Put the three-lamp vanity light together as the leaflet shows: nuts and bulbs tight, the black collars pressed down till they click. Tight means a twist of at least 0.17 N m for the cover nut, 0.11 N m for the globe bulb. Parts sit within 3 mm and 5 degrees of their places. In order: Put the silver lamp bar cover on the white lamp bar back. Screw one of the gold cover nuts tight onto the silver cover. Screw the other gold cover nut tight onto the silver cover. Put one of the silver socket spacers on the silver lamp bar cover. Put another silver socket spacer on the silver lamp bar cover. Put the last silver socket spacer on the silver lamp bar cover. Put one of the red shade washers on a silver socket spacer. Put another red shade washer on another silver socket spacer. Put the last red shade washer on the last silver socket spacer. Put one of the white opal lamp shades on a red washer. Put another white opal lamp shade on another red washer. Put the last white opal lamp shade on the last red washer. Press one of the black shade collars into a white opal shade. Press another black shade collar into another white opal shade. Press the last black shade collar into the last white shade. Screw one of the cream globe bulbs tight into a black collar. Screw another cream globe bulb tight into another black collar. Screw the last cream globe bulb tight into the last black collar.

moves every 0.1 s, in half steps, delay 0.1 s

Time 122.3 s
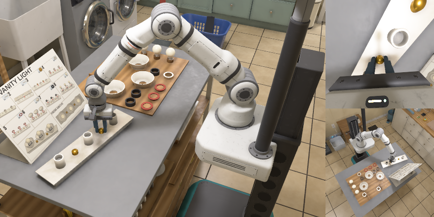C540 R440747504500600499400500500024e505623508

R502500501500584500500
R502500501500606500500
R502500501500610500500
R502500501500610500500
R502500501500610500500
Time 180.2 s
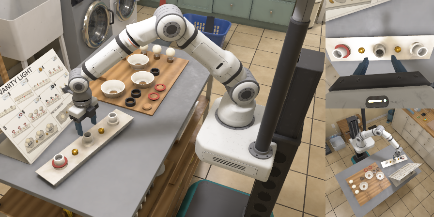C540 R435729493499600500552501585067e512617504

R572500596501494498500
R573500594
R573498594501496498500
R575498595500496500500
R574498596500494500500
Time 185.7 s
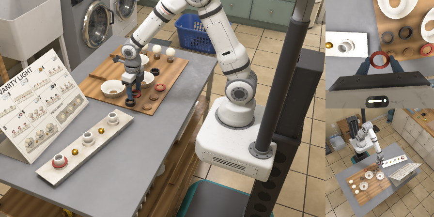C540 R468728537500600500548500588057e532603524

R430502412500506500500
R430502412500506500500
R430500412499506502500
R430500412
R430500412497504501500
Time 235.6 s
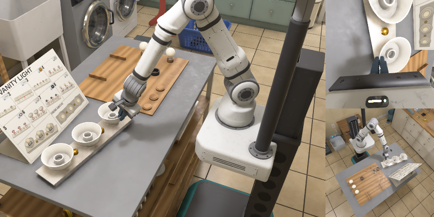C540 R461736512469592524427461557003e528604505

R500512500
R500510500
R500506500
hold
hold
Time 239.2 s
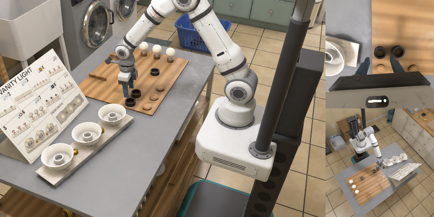C540 R466738558501600502531498595059e523610534

R499532502496516503500
R501518498497508501500
hold
hold
hold
hold
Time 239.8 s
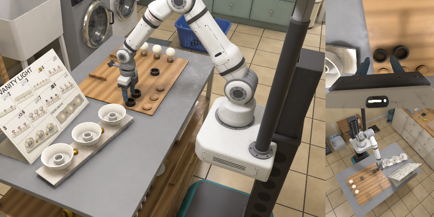C540 R466742558500600500539500592059e521612536

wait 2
R503512499
R504524500
R504532500
R504530500
R503526499
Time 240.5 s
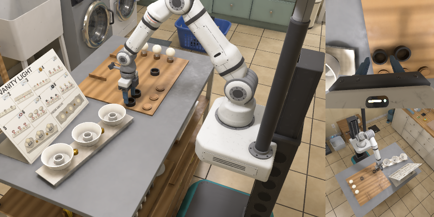C540 R466747558500600500539500592059e518615537

R503524499
R500516500
hold
hold
R502498501499500502479
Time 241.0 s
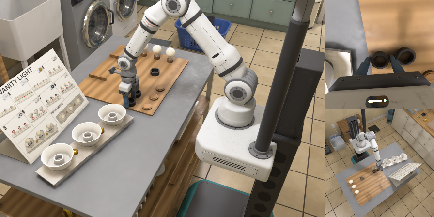C540 R466751558500600500539500592059e516617538

hold
hold
hold
hold
hold
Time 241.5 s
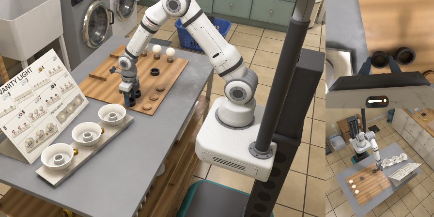C540 R467751558500600499539501592048e517617538

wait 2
R500484500
R500464500
R501436498500502500500
R499418497501504498500
R494414489501504498500
R485424475500504500500
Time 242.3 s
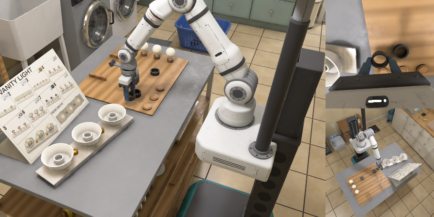C540 R466737558500600500540500592048e525609534

R469444448500506500500
R452462423500506500500
R443482405500506500500
R441492400500506500500
R444498399500506500500
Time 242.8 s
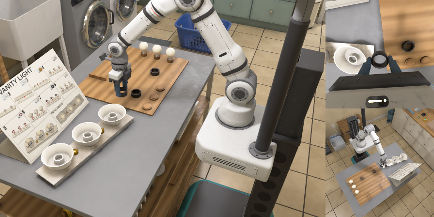C540 R455726538500600500545500589048e524607524

R441500400
R441500400497504501500
R441500400497506501500
R441500400499506502500
R441502400500506500500
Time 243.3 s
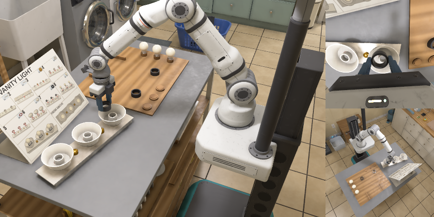C540 R441726515500600500549500587048e515613512

R441500400500506500500
R443500400
R443500400499504502500
R441500400499506502500
R441500400499506502500
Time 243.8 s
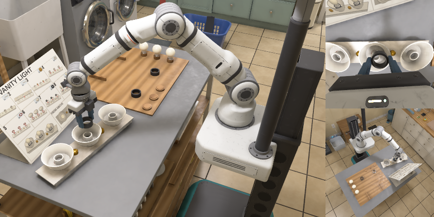C540 R425726487500600500553500585048e505624500

R441500400499506502500
R442502402
R445506406498504499500
R455514422498506499500
R466520440
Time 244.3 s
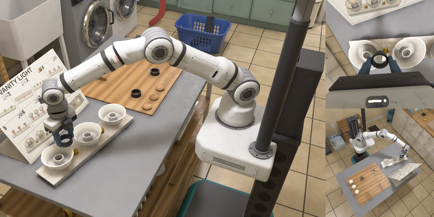C540 R411727464501600500556500583048e495642488

R480524467499502502500
R493526488
R498518499
hold
hold
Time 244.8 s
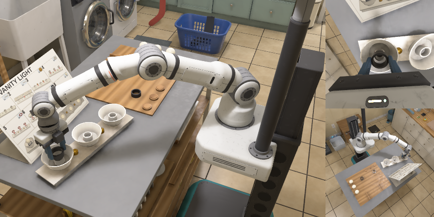C540 R408732458500600499558500582048e493648485

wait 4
R500502500
R502506501
R502512501
R500512500
R500512500
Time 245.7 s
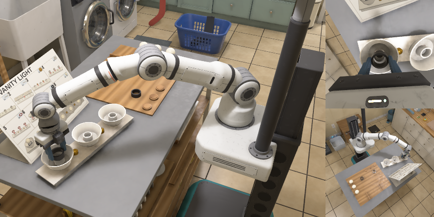C540 R408734459500600500558500582048e492649485

R500512500
R500512500
R500512500
R502512501
R502512501
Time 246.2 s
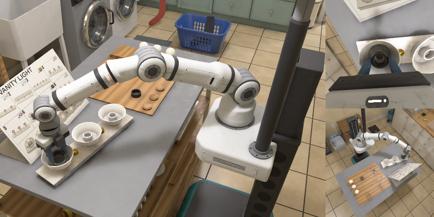C540 R408737458500600499558500582048e492650485

R500510500
R500512500
R500512500
R502510501
R500506500
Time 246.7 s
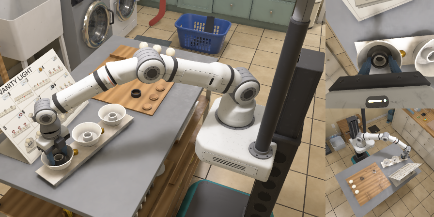C540 R408740458500600500558500582048e491651485

hold
hold
R500506500
R502512501
R502516501
R502520501
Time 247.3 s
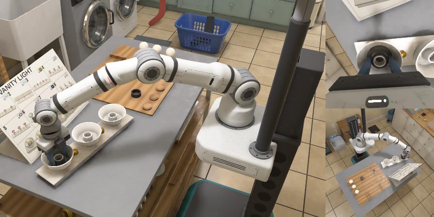C540 R408740458500600499558501582048e491651485

R502526501
R502530501
hold
hold
hold
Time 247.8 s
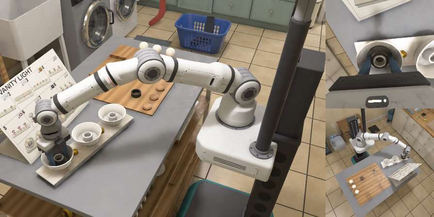C540 R408741458499600499558501582048e491652485

R502522501
R502514501
R502504501
R502498501
R502496501
R502496501501500498511
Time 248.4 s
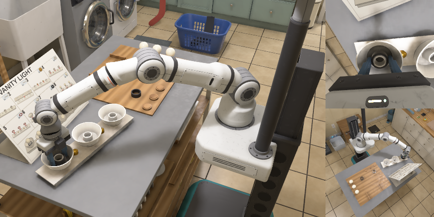C540 R408741458500600499558501582048e491651485

hold
hold
hold
hold
hold
hold
